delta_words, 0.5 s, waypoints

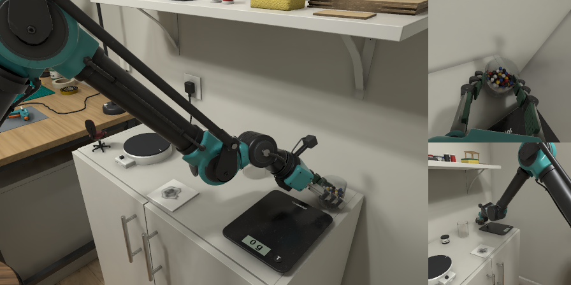R 292 509 660, 80 59 14, 17 0 -99, 58. Camera 540, 0 48 88, 100 1 0

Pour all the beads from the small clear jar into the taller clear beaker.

R left 20 up 70 away 10 cw 1 close 10
